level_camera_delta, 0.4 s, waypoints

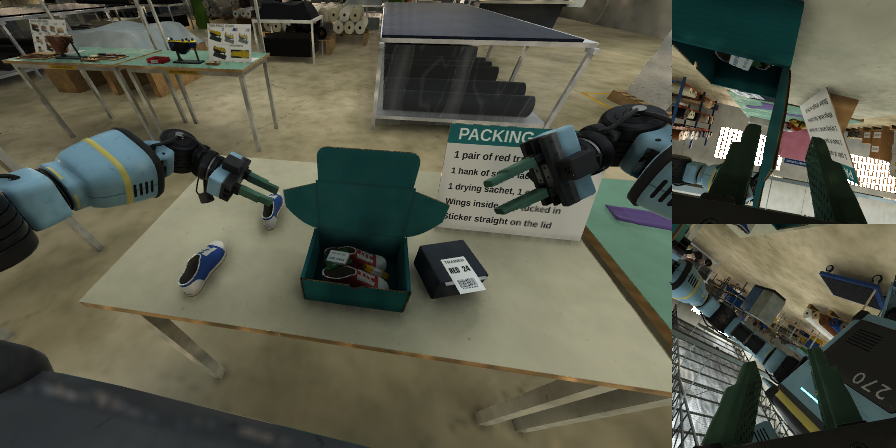R 258 239 304, -90 32 -29, 44 71 -55, 37. L -155 358 457, 88 46 -13, 14 1 99, 36. Base. Camera 544, 0 71 71, 100 0 0

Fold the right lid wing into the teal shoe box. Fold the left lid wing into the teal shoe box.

R512549534457536495500 L500500500 B500500500
